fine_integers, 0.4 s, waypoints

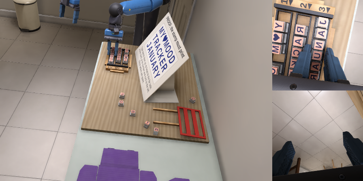R 418 -349 126, 25 -7 -97, 26 97 0, 94. L 537 -18 64, 33 10 -94, 28 -96 -1, 28. Base. Camera 1617 379 839, -73 -16 -67, -31 94 12
41779,-34928,12627,3802,28594,-475,9400,53707,-1788,6382,-30093,-4234,-5277,2782,0,0,0

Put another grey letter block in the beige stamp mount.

41774,-34922,12632,3827,28583,-453,9400,52921,-1586,9237,-29824,-5847,-4891,2782,5,-6,-3
